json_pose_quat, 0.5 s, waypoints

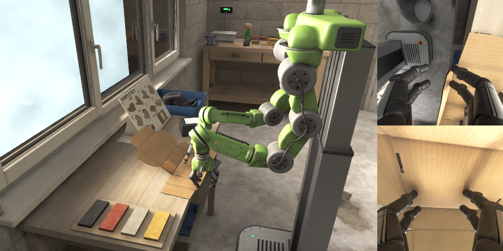R 490 -41 23, 33 2 -95, -2 100 1, 88, tips 19 -51 147, 18 52 146, -18 49 147, -18 -50 147. L 378 173 37, -6 -17 -98, 100 0 -6, 40, tips 18 28 147, 18 -28 147, -18 -28 147, -18 28 146. Base. Camera 190 1238 822, 22 -88 -43, -97 -24 0
{"right": {"position": [0.490, -0.041, 0.023], "rotation": [0.166, -0.011, 0.986, 0.006], "gripper": 0.088, "thumb": [0.019, -0.051, 0.147], "index": [0.018, 0.052, 0.146], "middle": [-0.018, 0.049, 0.147], "ring": [-0.018, -0.050, 0.147]}, "left": {"position": [0.378, 0.173, 0.037], "rotation": [0.038, 0.703, 0.705, -0.084], "gripper": 0.040, "thumb": [0.018, 0.028, 0.147], "index": [0.018, -0.028, 0.147], "middle": [-0.018, -0.028, 0.147], "ring": [-0.018, 0.028, 0.146]}, "base": [0.000, 0.000, 0.000]}

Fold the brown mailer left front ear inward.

{"right": {"position": [0.487, -0.044, 0.009], "rotation": [0.157, -0.008, 0.988, 0.000], "gripper": 0.073, "thumb": [0.020, -0.046, 0.148], "index": [0.018, 0.041, 0.147], "middle": [-0.018, 0.050, 0.147]}, "left": {"position": [0.429, 0.177, 0.033], "rotation": [0.038, 0.703, 0.705, -0.085], "gripper": 0.030, "thumb": [0.018, 0.024, 0.146], "index": [0.018, -0.019, 0.145], "middle": [-0.018, -0.020, 0.145], "ring": [-0.018, 0.021, 0.145]}, "base": [0.000, 0.001, 0.000]}
